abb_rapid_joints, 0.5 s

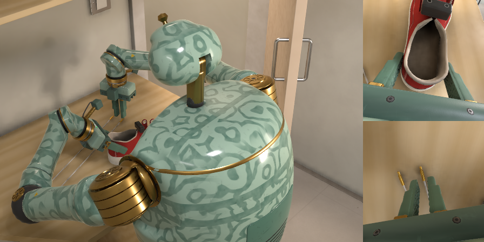R joints 83 30 -75 68 -142 113 72, 593 -226 38, 0 0 -100, -96 -29 0, 15. L joints 65 15 -64 85 -111 83 -75, 452 -85 59, -23 -70 -67, -95 31 0, 64. Torso joints 327. Base. Camera -557 746 1041, 55 -61 -57, -75 -66 -1
T_ROB_R: MoveAbsJ [82.7,30.0,-74.8,68.2,-141.6,112.7,72.2], vmax, fine, tool0;
T_ROB_R: g_MoveTo 14.9;
T_ROB_L: MoveAbsJ [65.5,14.7,-64.0,85.2,-110.5,82.8,-75.2], vmax, fine, tool0;
T_ROB_L: g_MoveTo 63.6;
Set_torso [327.4];
Set_base [0.0,0.0,0.0];

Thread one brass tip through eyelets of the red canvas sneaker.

T_ROB_L: MoveAbsJ [61.5,17.8,-61.8,93.8,-120.1,75.0,-54.8], vmax, fine, tool0;
T_ROB_L: g_MoveTo 53.6;
Set_base [0.0,-0.1,0.0];
